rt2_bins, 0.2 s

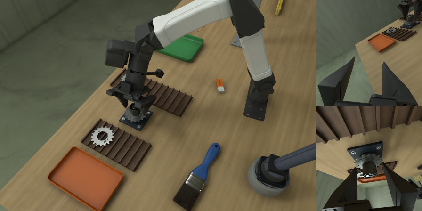R 433 -65 46, 6 50 -86, -99 13 1, 70. L 282 344 108, 88 -41 -26, -48 -69 -55, 75. Camera 188 340 665, 23 -57 -79, -93 -37 -1

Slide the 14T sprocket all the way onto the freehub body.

0 128 128 138 128 129 128 18 128 128 128 128 128 128 0
